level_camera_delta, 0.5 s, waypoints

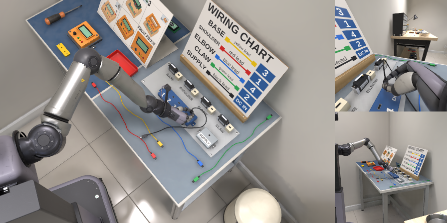R 121 1217 560, 59 65 49, 64 0 -77, 3, tips 13 28 104, 14 51 105, 6 37 56, -8 35 50. Base. Camera 1286, 2 91 42, 100 -2 0

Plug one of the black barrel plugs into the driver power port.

R500513500502500496497t501504499i500497499m500500500r500500499 B500500500
